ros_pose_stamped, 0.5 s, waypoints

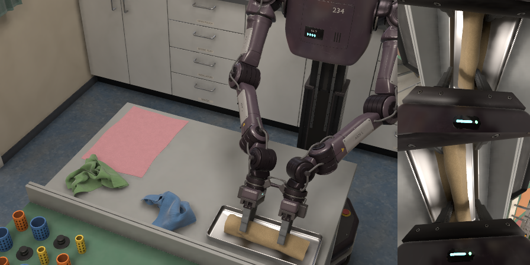R 710 -45 882, 54 0 -84, 84 0 54, 54. L 712 71 882, 54 0 -84, -84 0 -54, 52. Base. Camera 1717 272 2069, -71 -33 -62, -42 91 -1
right_pose: {position: {x: 0.7102, y: -0.0454, z: 0.8817}, orientation: {x: 0.680, y: 0.677, z: 0.198, w: 0.199}}
right_gripper: {position: 0.0543}
left_pose: {position: {x: 0.7122, y: 0.0711, z: 0.8824}, orientation: {x: -0.678, y: 0.679, z: -0.199, w: 0.199}}
left_gripper: {position: 0.0521}
base: {forward: 0.0000, left: 0.0000, turn_left: 0.000}

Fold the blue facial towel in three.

right_pose: {position: {x: 0.6699, y: -0.0452, z: 0.9330}, orientation: {x: 0.685, y: 0.681, z: 0.185, w: 0.184}}
right_gripper: {position: 0.0587}
left_pose: {position: {x: 0.6723, y: 0.0711, z: 0.9324}, orientation: {x: -0.681, y: 0.684, z: -0.186, w: 0.182}}
left_gripper: {position: 0.0561}
base: {forward: 0.0001, left: 0.0000, turn_left: 0.000}
